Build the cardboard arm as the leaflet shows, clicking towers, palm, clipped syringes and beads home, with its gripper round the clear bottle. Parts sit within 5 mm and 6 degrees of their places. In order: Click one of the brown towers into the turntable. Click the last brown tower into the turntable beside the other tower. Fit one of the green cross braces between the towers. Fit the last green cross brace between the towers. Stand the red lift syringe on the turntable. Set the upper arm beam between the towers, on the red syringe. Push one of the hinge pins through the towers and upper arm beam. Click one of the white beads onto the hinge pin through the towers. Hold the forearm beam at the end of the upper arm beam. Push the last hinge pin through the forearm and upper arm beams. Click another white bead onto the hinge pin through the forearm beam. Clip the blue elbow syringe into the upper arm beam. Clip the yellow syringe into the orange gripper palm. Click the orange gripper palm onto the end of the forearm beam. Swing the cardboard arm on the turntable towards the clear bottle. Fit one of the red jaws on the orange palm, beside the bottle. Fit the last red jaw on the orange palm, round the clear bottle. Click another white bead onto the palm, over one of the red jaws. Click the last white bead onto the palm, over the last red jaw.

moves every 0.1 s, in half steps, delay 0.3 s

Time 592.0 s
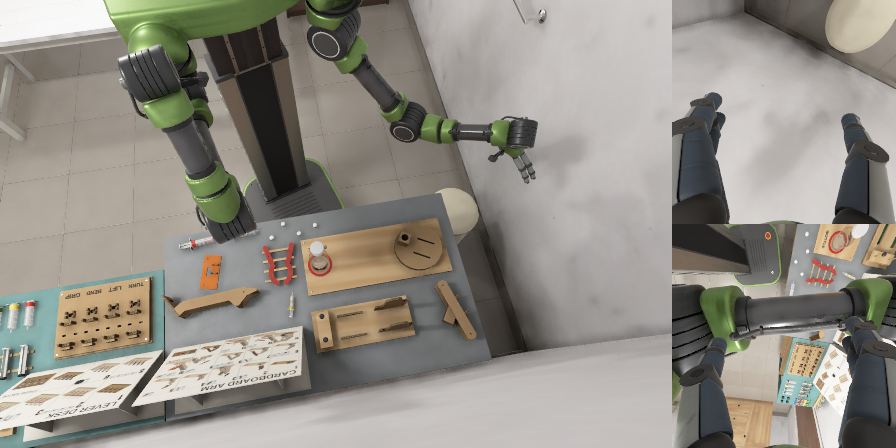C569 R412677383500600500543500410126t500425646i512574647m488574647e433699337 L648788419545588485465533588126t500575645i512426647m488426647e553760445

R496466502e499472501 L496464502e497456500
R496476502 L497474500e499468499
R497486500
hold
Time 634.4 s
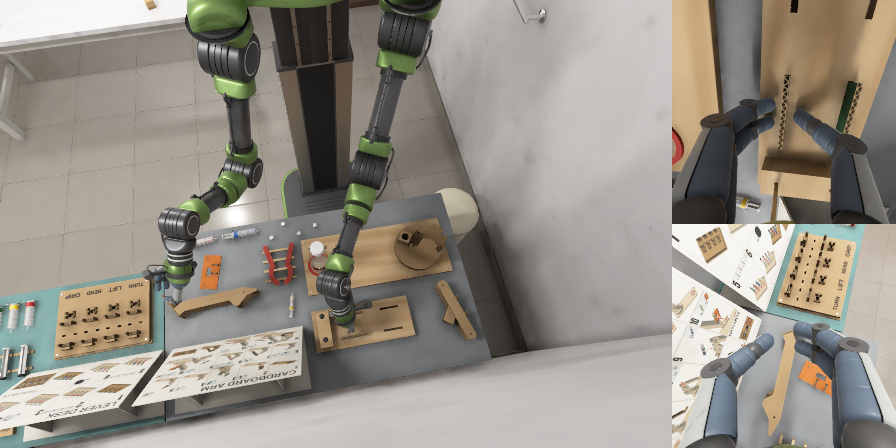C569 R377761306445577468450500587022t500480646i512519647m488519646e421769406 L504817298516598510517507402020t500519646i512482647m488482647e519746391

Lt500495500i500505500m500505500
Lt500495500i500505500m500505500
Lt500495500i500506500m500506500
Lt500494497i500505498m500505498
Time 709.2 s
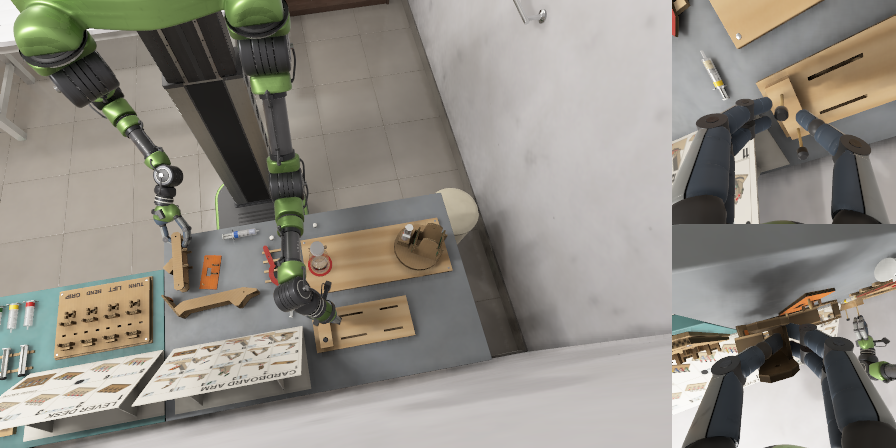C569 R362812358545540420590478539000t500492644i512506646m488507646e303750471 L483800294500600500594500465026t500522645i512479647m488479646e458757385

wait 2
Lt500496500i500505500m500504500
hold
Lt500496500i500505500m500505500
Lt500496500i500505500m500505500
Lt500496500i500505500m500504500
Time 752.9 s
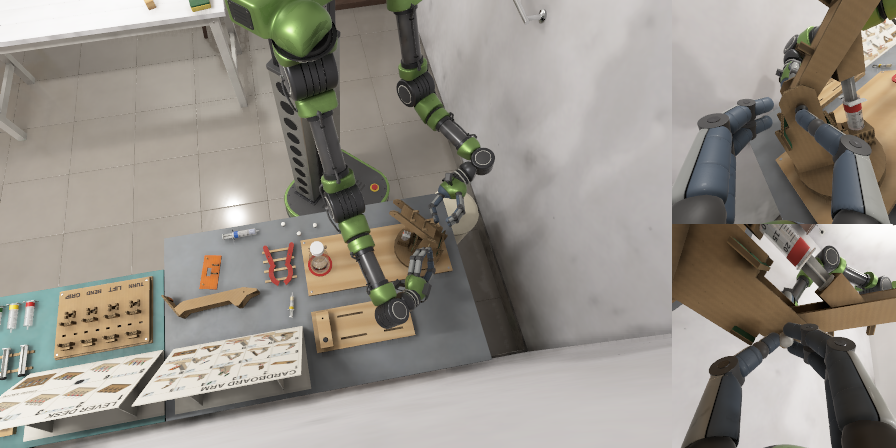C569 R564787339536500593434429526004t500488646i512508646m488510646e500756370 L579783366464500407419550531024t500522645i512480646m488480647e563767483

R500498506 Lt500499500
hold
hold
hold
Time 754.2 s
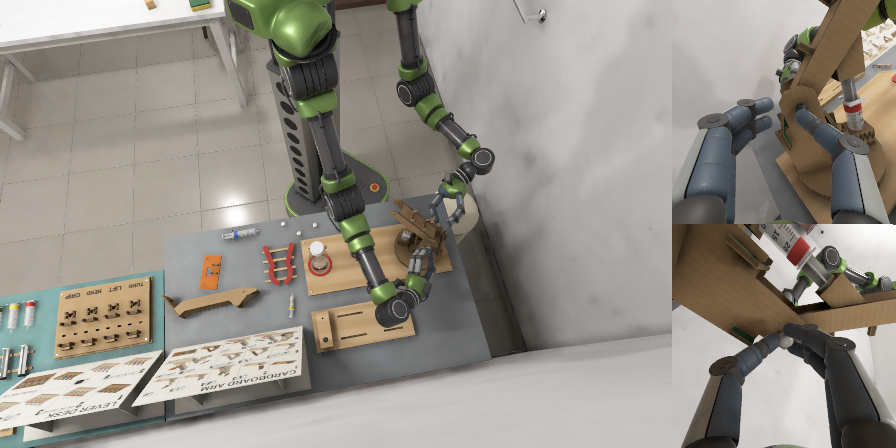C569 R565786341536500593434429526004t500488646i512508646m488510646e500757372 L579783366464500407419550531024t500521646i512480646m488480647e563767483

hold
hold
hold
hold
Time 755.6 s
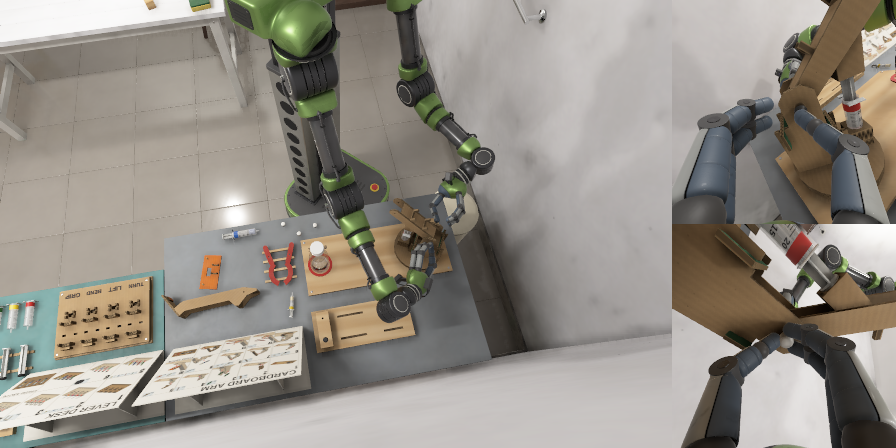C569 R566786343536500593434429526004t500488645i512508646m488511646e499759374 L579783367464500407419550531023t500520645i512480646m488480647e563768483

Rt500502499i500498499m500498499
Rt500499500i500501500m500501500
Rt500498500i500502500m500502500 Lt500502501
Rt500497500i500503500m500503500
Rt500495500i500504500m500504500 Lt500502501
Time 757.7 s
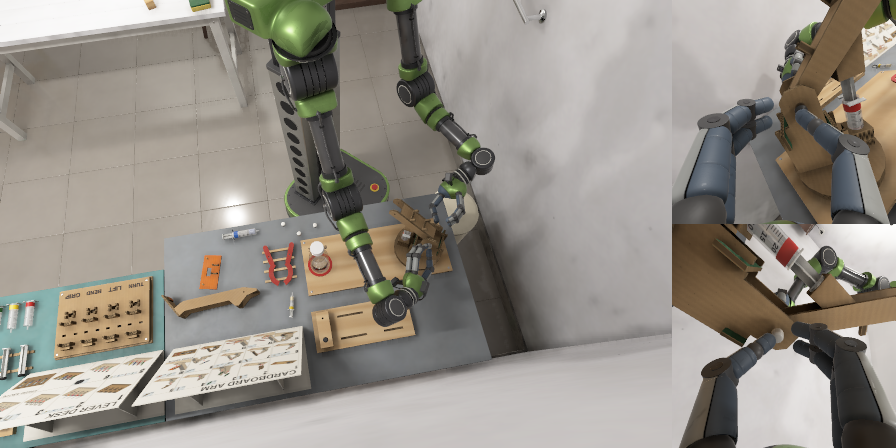C569 R562783341536500593434429526021t500480646i512518647m488518647e498758373 L579783366464500407419550531024t500521646i512480646m488480647e563767483

R502498513 Lt500501500
hold
Rt500500501
Lt500503501
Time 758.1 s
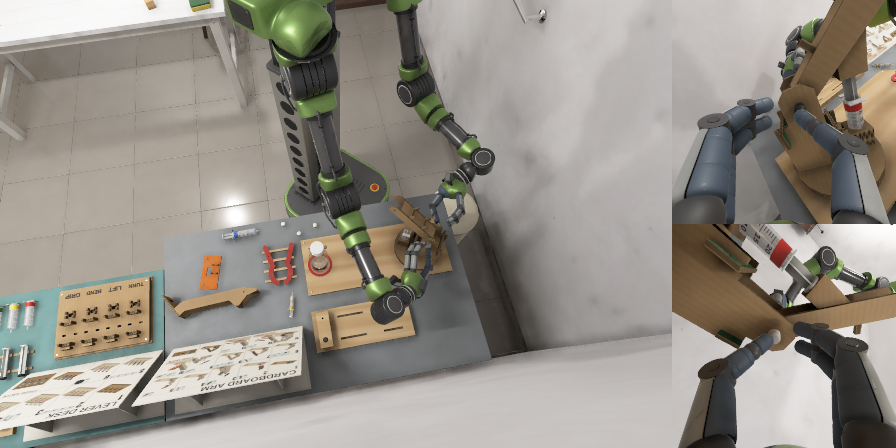C569 R561783342537501593434429526022t500480645i512518647m488519646e497759375 L579784366464500407419550531022t500520645i512480646m488480647e563767483

hold
Lt500504501
R499498499t500489501i500509500m500509500 L500498500t500504502
R491498481t500479501i500516500m500515500 L502498507t500504502
R479486454503506506500t500478500i500514500 L507498520t500504501
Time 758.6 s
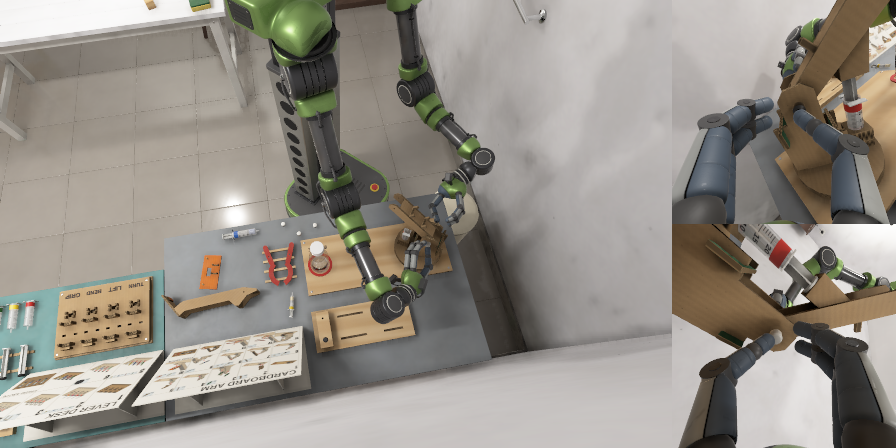C569 R561783342537501593434429526021t500481645i512518647m488519646e497760375 L579784366464500407419550531022t500519645i512480646m488480647e563767483

R468466422506520514500t500490500 L512498535t500500499
R459446403512534522500t500500499 L512498535t500498499
R451432393517546529500t500504500
R447426392521552530500
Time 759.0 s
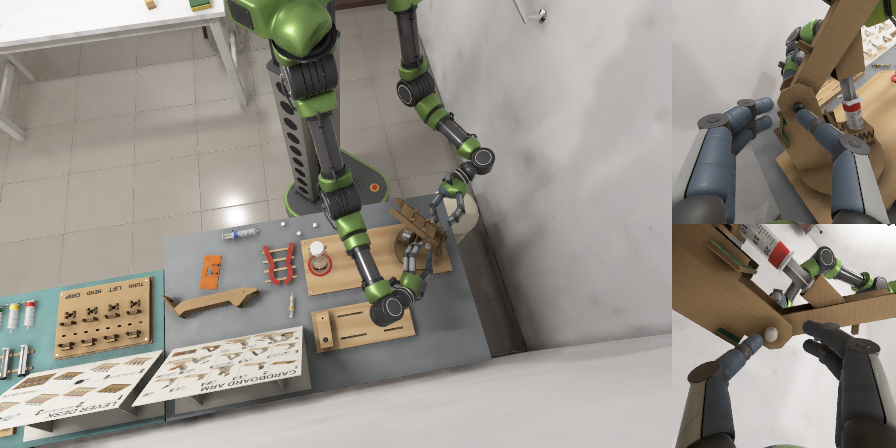C569 R559782337538500592436428526054t500461646i512532647m488532647e497757370 L580784368464500407419550531026t500524646i512480646m488480647e563768485

R445424394524556530500t500502500
R444426395525560529500
R441428398525560526500
R440434402528562523500
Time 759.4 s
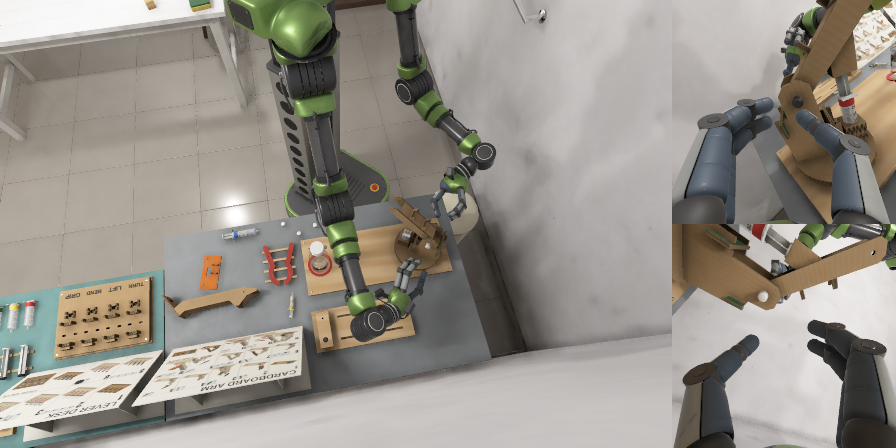C569 R552771319561499579457416533053t500464645i512534647m488534647e490753364 L581783371464500407419550531024t500521645i512480646m488480647e562769486

R439436407528562520500
R435442411529564516500
R434444415529564513500
R431450418530564508500
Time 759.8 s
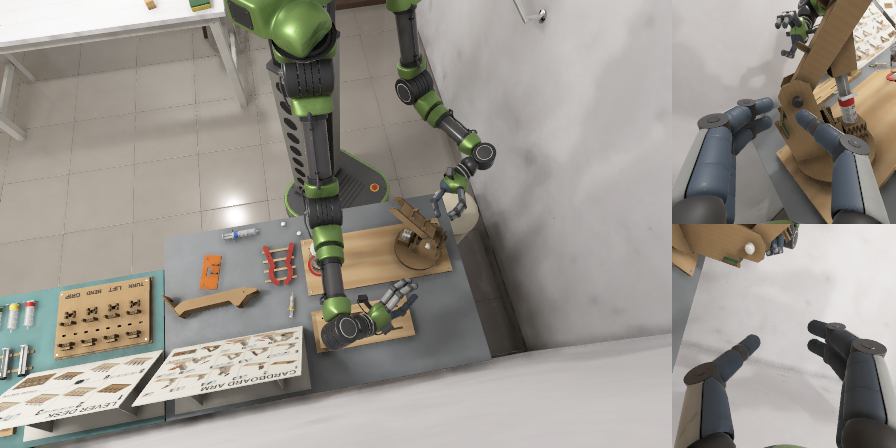C569 R543759300585500552482406530052t500465645i512534647m488534647e483752362 L581784371464500407419550531024t500521645i512480646m488480647e562769486

R430452423531564507500
R426458427531564504500
R423462433531564501500
R421466439531564499500
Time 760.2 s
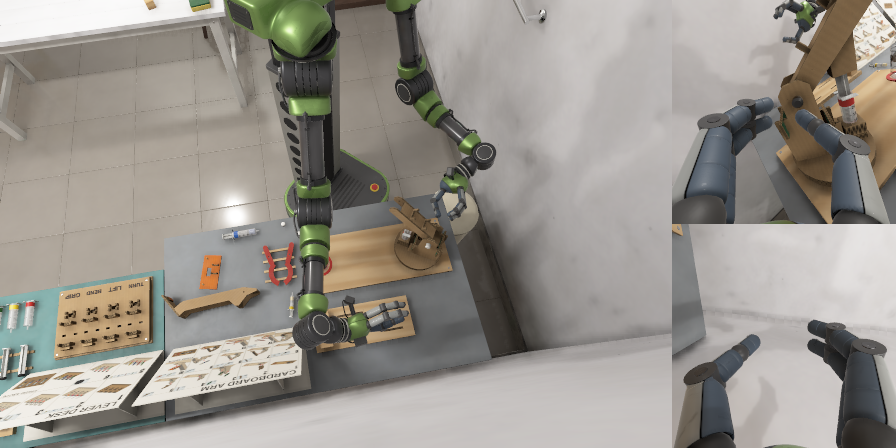C569 R532751284598501517499401516052t500465645i512534647m488534647e477752362 L581783371464500407419550531024t500521645i512480646m488480647e562769486

R419470443531564496500
R417474449534562493500
R414480452533562490500
R413484459532562489500
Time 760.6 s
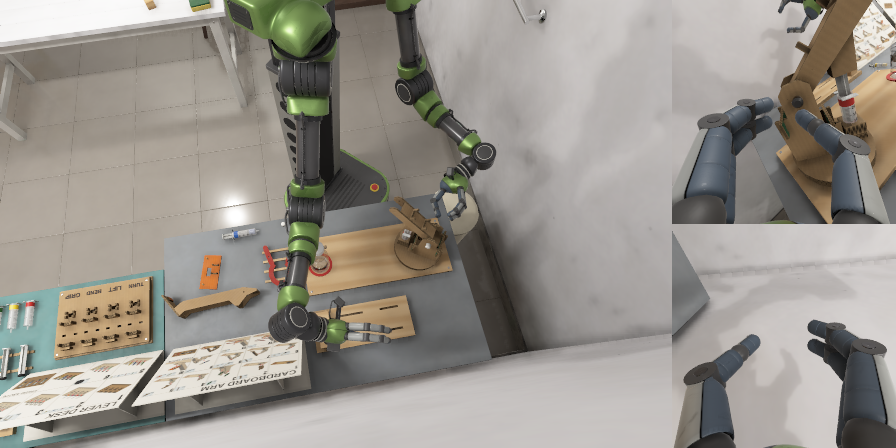C569 R519744271598503480502400497052t500465645i512534647m488534647e472753363 L581783371464500407419550531024t500521645i512480646m488480647e563769486

R412488466532564486500
R411494473532562483500
R410498477532562483500
R409502485532562480500
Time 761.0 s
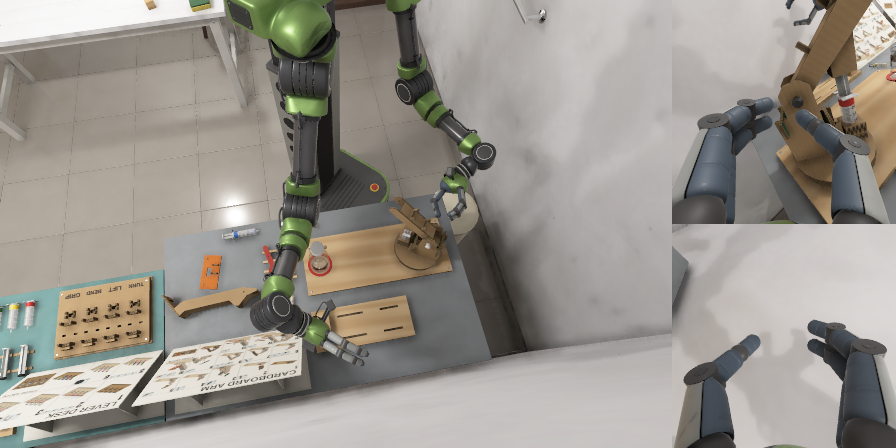C569 R504741261584505447492403478052t500465645i512534647m488534647e468755367 L581783371464500407419550531024t500521645i512480646m488480647e563769486

R409508490532560480500
R411510497530560476500
R411516503530560476500
R413520510530560473500
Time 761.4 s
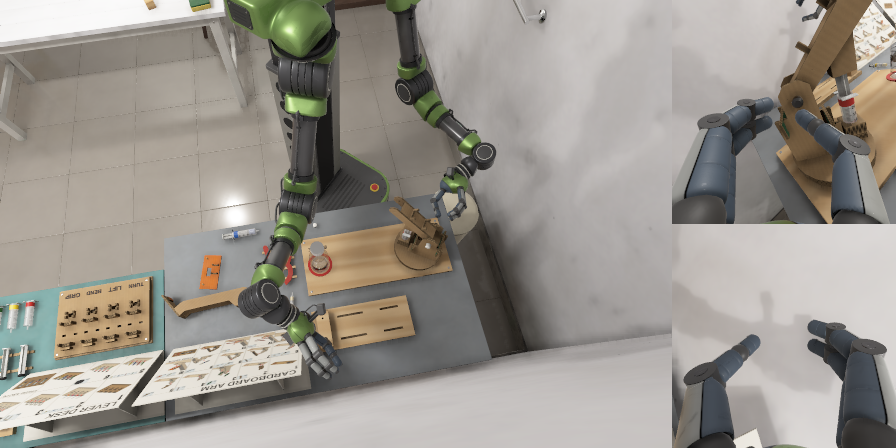C569 R488742257561511421472410466052t500465645i512534647m488534647e466758371 L581783371464500407419550531024t500521645i512480646m488480647e563769486

R411524514528560472500
R413528521530558470500
R415530525528558469500
R418534531528558469500
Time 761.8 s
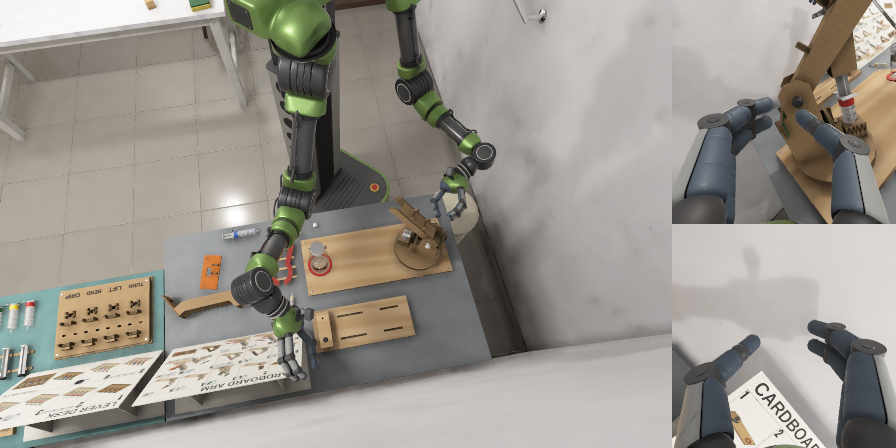C569 R472745256532520407448422465052t500465645i512534647m488534647e465761376 L581783371464500407419550531024t500521645i512480646m488480647e563769486

R420536535527558468500
R423540541527558468500
R424542545524558468500
R427546547524558468500
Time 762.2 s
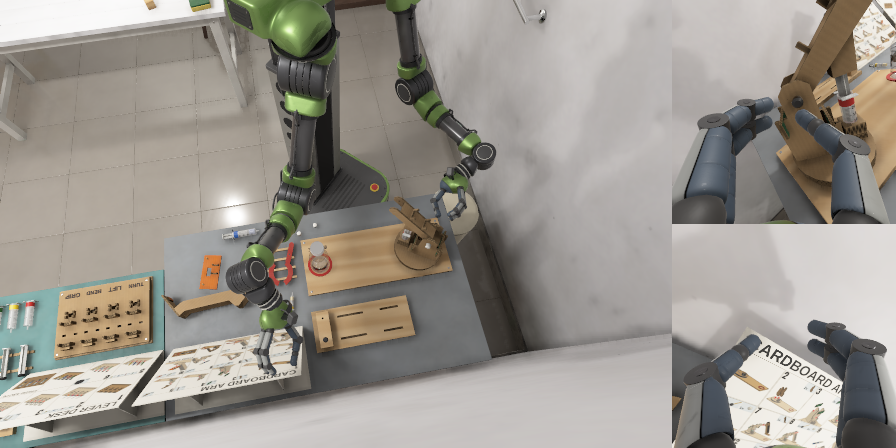C569 R457751260505533406424439475052t500465645i512534647m488534647e464764381 L581783371464500407419550531024t500521645i512480646m488480647e563769486

R427546550522560466500
R430548553524560465500
R433548556521560465500
R435550560521558465500
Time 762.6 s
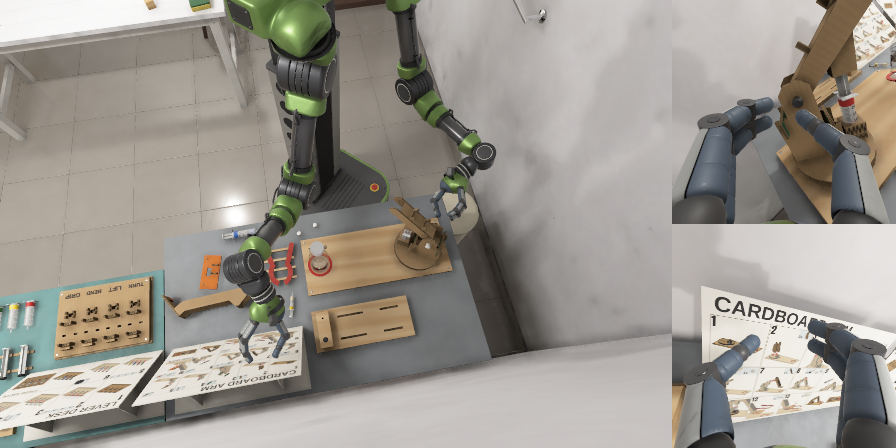C569 R444759267481548414409458496052t500465645i512534647m488534647e464766386 L581783371464500407419550531024t500521645i512480646m488480647e563769486

R438552562518560465500
R439554564518560465500
R441554565517560467500
R439556567515560465500
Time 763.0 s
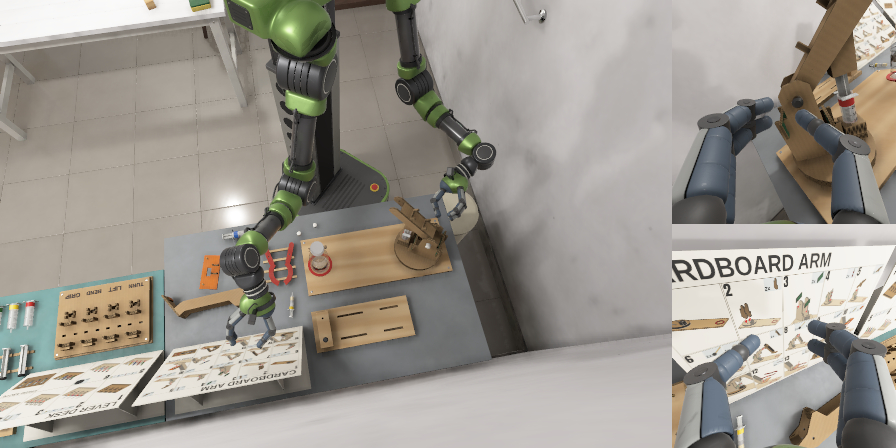C569 R433767275467562429406474521052t500465645i512534647m488534647e464768390 L581783371464500407419550531024t500521645i512480646m488480647e563769486

R441556568514562467500
R453546557511552473500
R472528537
R488510516503514494500
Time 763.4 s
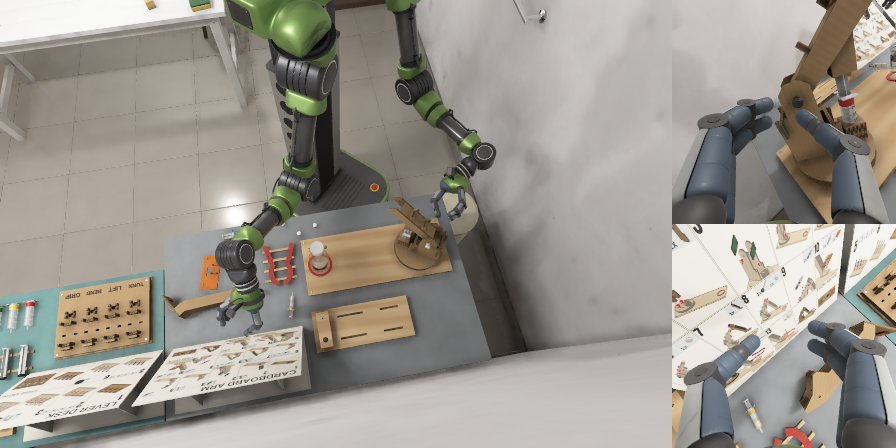C569 R421778288459578452417491555052t500465645i512534647m488534647e464770395 L581783371464500407419550531024t500521645i512480646m488480647e563769486

R496502507501504499500
hold
hold
R481518526504520490500
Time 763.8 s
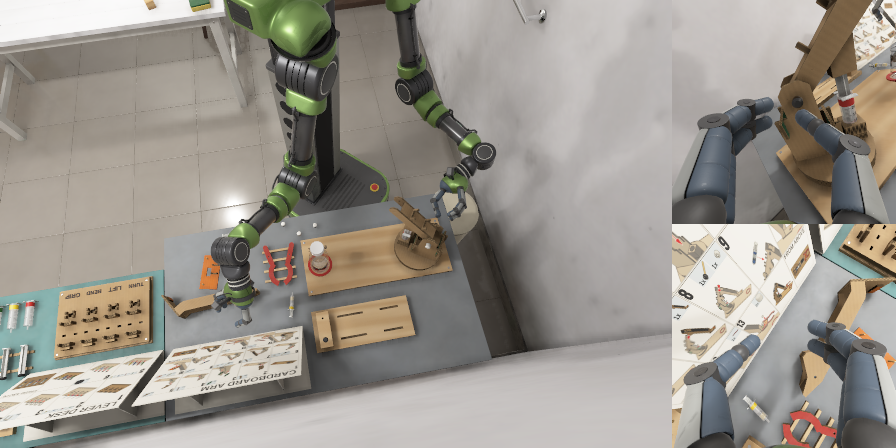C569 R416784294459583463428496569052t500465645i512534647m488534647e464770397 L581783371464500407419550531024t500521645i512480646m488480647e563769486

R461538549508542480500
R448554566510558471500
R444560573510562471500
R443562578510564471500
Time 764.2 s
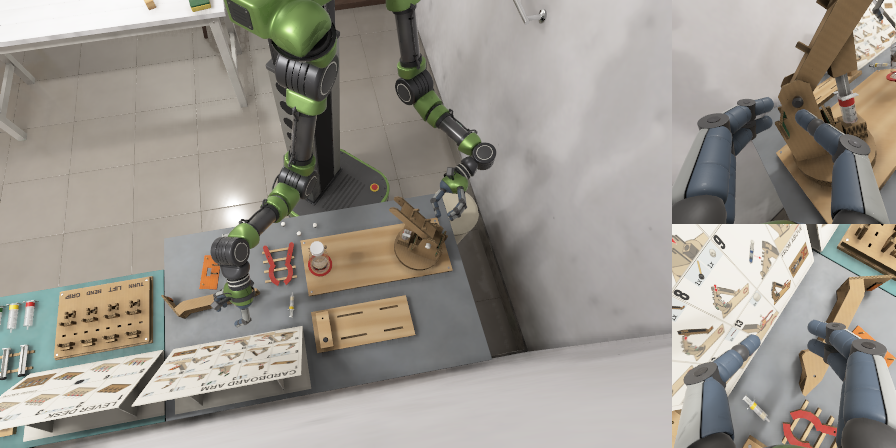C569 R415785296460585466432497573052t500465645i512534647m488534647e464770398 L581783371464500407419550531024t500521645i512480646m488480647e563769486

R447560576509562473500
R463542556506544481500
R480522531502524491500
hold
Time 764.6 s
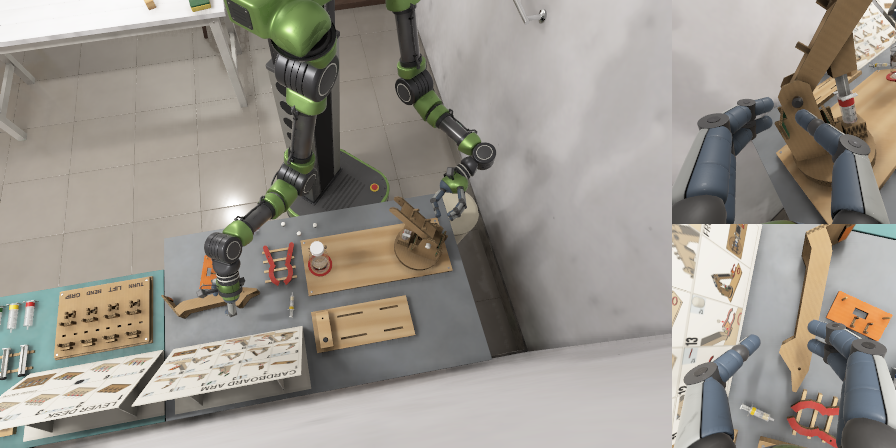C569 R405796308466593486463501593052t500465645i512534647m488534647e463771401 L581783371464500407419550531024t500521645i512480646m488480647e563769486

hold
hold
hold
hold
